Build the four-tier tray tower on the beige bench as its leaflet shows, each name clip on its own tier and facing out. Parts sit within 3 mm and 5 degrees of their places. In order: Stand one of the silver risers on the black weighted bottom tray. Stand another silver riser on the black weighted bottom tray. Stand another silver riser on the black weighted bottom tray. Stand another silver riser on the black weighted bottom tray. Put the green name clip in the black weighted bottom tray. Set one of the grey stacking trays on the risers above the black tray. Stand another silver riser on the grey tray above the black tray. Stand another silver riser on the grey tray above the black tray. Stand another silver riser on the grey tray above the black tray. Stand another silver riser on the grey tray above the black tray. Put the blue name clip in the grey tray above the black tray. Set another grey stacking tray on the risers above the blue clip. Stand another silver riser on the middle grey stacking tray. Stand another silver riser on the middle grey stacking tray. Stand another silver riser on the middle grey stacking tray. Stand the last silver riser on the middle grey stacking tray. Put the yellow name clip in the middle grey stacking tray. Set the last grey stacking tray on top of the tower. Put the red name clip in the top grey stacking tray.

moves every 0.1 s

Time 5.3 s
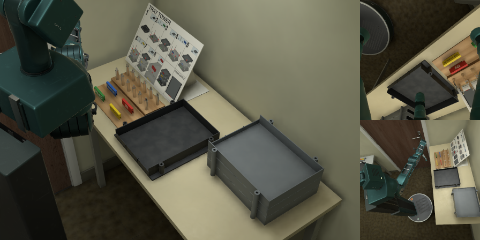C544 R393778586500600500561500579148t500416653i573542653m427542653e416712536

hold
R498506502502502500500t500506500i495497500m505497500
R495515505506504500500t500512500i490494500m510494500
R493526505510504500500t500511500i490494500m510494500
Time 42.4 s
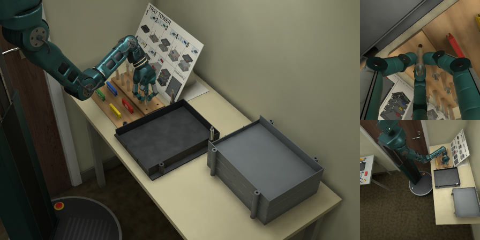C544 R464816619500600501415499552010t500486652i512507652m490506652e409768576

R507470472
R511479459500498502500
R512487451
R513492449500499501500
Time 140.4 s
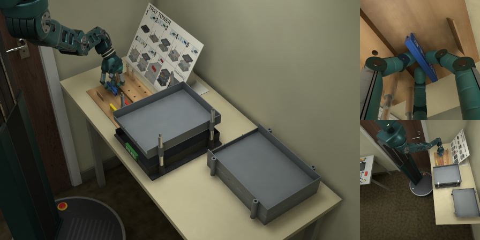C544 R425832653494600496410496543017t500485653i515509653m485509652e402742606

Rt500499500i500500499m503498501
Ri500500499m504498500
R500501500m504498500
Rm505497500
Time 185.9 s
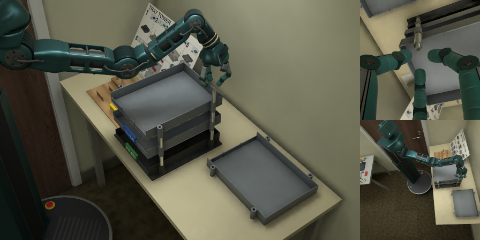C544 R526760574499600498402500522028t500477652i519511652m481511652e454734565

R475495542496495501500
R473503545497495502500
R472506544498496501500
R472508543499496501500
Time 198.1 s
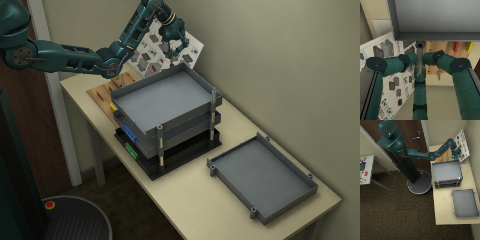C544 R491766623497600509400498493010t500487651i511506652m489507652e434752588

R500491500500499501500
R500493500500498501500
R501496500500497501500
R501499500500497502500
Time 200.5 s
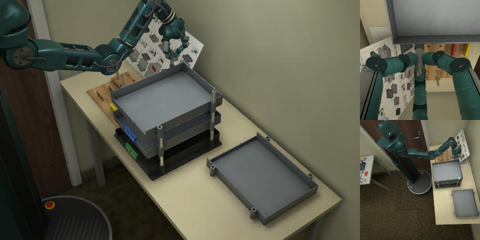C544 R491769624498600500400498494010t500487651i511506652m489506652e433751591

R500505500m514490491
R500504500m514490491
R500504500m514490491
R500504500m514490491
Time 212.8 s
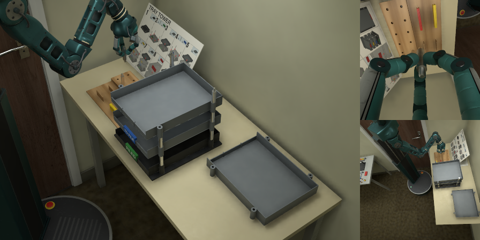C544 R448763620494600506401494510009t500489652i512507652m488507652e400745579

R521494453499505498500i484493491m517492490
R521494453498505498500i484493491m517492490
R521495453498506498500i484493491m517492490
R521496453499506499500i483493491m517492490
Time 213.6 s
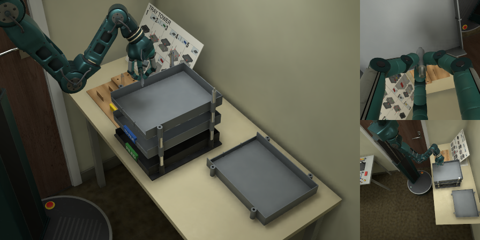C544 R466760578498600503404498529009t500489652i512507652m488507652e407748563

R519500452498507500500i483493490m517492490
R519501452498508499500i483493490m517492490
R518502452498507499500i483493490m517492490
R518503452498507499500i483493491m517492490
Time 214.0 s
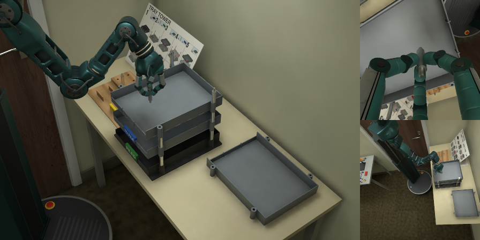C544 R475760556499600501408499539009t500489652i512507652m488507652e411747555

R518504454499507499500i483493491m517492490
R517506455499506499500i483493491m517492490
R514506462499505499500i483493490m517492490
R509504473499504500500i483493490m517492490
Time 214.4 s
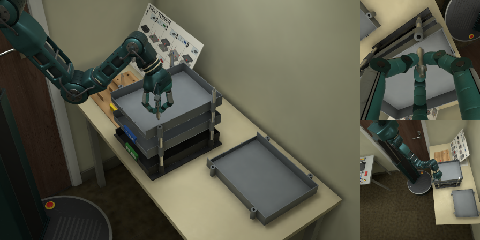C544 R482763538499600501412499547009t500489652i512507652m488507652e414746547

R505502485i483493490m517492489
R502501494500501499500i483493490m517492489
Ri483493490m517492490
Ri483493490m517493490
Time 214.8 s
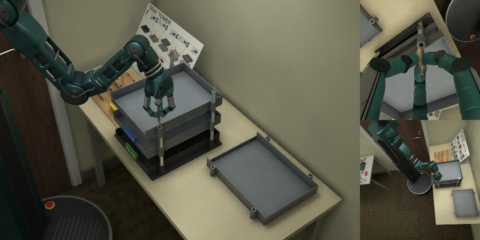C544 R482763536500600501413500549009t500489652i512507652m488507652e415746545

Ri483493490m517493490
R500501500500501500500i483493490m517493490
R500503500500502501500i483493490m517493490
R500505500500503502500i483493490m517493490
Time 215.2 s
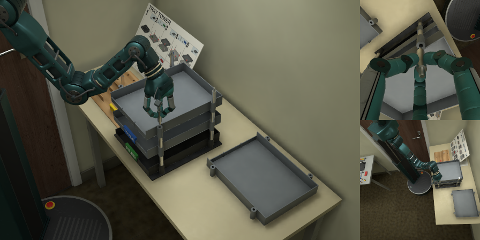C544 R482764536499600501414499550009t500489652i512507652m488507652e415746545

R500506500500503502500i483493490m517493490
R500505500501503502500i483493490m517493490
R500505500i483493490m517493490
R500504500500500500500i483493490m517493490
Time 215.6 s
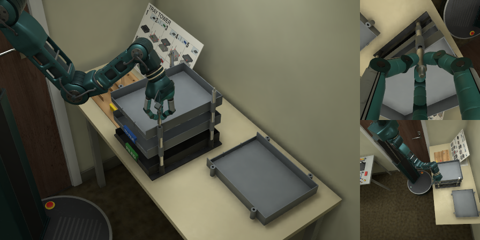C544 R482767536497600502415496553009t500489652i512507652m488507652e415746546

R500503500i483493490m517493490
R500502500i483493490m517493490
R500502500i483493490m517493490
R500502500i483493490m517493490
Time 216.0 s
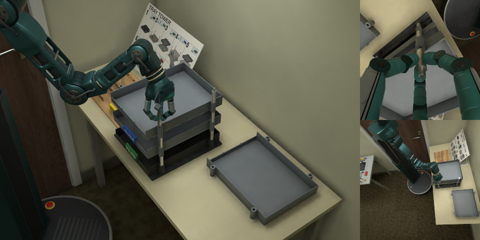C544 R482768536497600501415497553009t500489652i512507652m488507652e414746546

R500503500i483493490m517493490
R500505500i483493490m517493490
R500505500i483493490m517493490
R500505500i483493490m517493490
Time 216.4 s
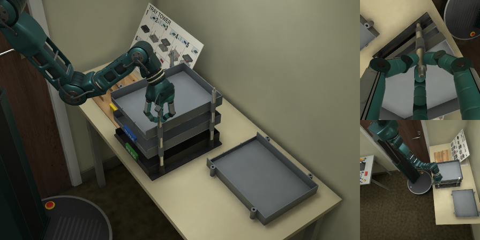C544 R482770536497600501415497553009t500489652i512507652m488507652e414747546

R500505500i483493490m517493490
R500503500i483493490m517493490
R500501500i483493490m517493490
Ri483493490m517493490
Ri483493490m517493490
Ri483493490m517493490
Rt500506497i490496495m510496495
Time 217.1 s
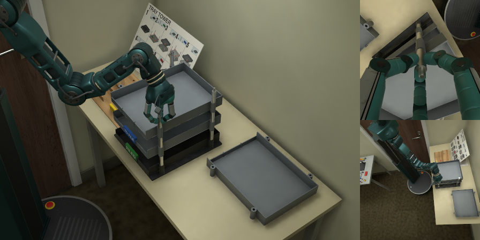C544 R482771536497600501415497553009t500489652i512507652m488507652e413747546

Rt500501500i499500500m501500500
Rt500499500i501500500m499500500
Rt500498500i501501500m499501500
Rt500498499i501501499m499501499
Rt500497500i502501500m498501500
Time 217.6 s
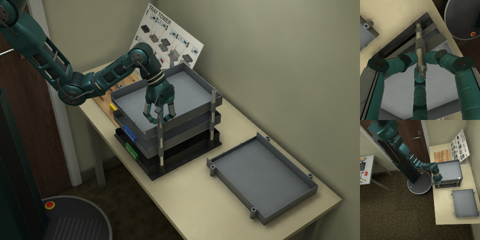C544 R482771536497600501415497553014t500487652i514508652m486508652e413747546

Rt500493500i505503500m495503500
hold
Ri502501500m498501500
hold
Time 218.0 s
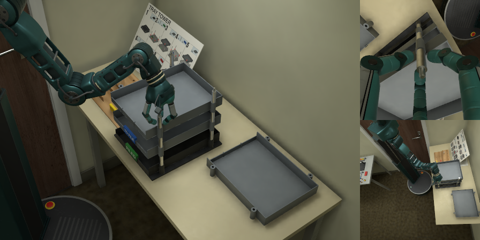C544 R482771536497600501415497553025t500480652i518510652m482510652e413747546

Rt500499500
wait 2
R500490500t500498501i501501501m498501501
R499480502500499500500
R497473511498495500500t500499500
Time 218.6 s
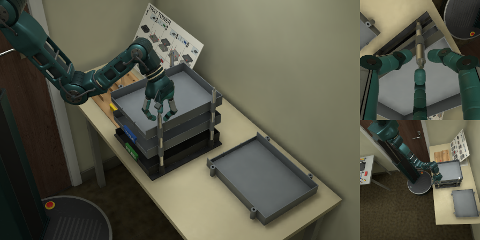C544 R482765536497600501414497552028t500478653i519511653m481511653e415746546

R494472523497490500500
R489482537497486499500
R485494547498484500500
R483502550499484501500
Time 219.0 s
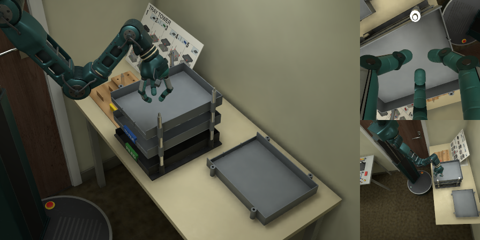C544 R477759553498600496405500532028t500478652i519511653m481511653e414746552

R483506550499485501500
R483509549500485501500
R483510548501486501500
R482511548501486502500
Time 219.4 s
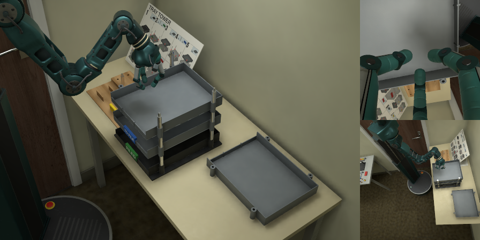C544 R469763575498600495401499510028t500478652i519511653m481511653e408748560

R482512549501486501500
R482514548501487501500
R482515547501487501500
R483517546501486501500
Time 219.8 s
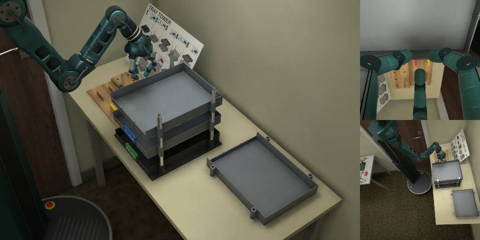C544 R461769596498600495401497489028t500478652i519511653m481511653e402749565

R483519546501486501500
R483521545501486501500
R483523544501486501500
R484526543501486501500
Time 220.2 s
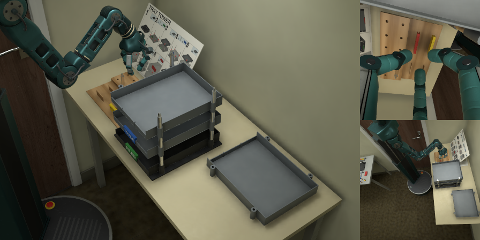C544 R453779616497600494405495468028t500478652i519511653m481511653e398749570

R485528542501486500500
R485529541502486500500
R485529540502486500500
R485530540502485500500
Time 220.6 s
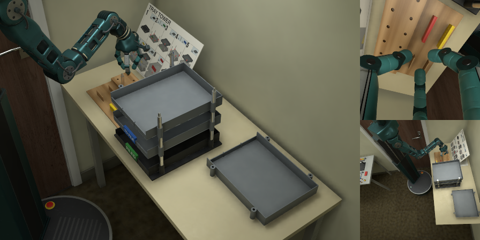C544 R446792634498600494415495448028t500478652i519511653m481511653e395748575

R485531540502485500500
R485532539503486500500
R485532539503486500500
R486530537503486499500
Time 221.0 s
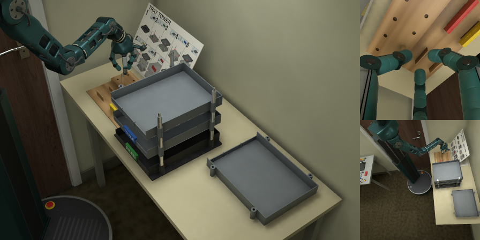C544 R439806652499600496428496431028t500478652i519511653m481511653e395745583

R487527534504487499500
R489521526504490499500
R493514518503493499500
R497507509
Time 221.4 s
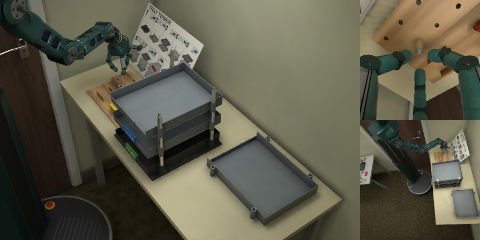C544 R435815662500600500438500421028t500478652i519511653m481511653e396741590

hold
hold
hold
R502506499
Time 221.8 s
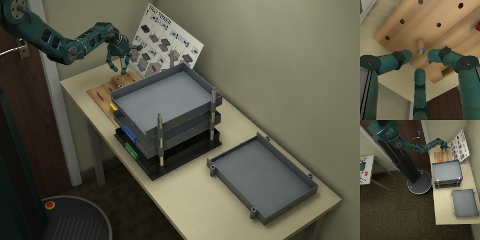C544 R435815662500600500438500421028t500478652i519511653m481511653e396740591

R503514499
R502518499
R502520499
R501519499
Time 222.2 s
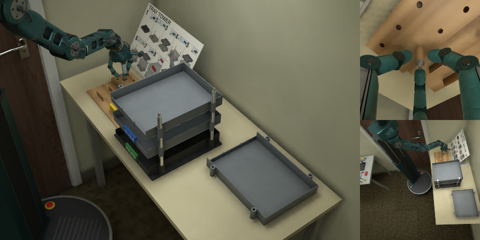C544 R436823662500600500438500421028t500478652i519511653m481511653e398738594

R500514500
R500507500
R500502500
hold
hold
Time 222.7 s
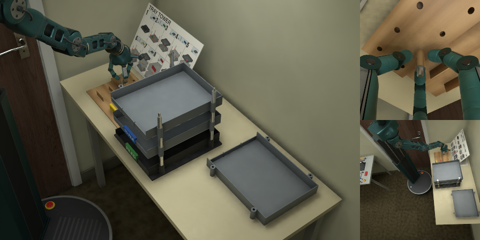C544 R436826662500600500438500421028t500478652i519511653m481511653e400735597

Rt500503500i497498500m503498500
Rt500505500i495497500m505497500
hold
Rt500505500i495497499m505497499
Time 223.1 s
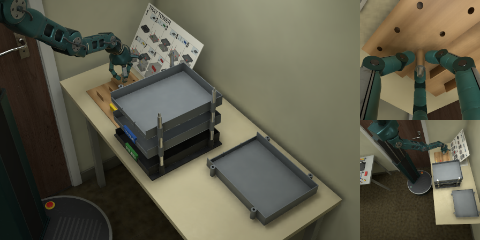C544 R436826662500600500438500421018t500483652i515509653m485509653e400735597

Rt500505500i495497499m505497499
Rt500505500i495497500m505497500
Rt500503500i500500501m500500501
Rt500504497i494497496m506497496
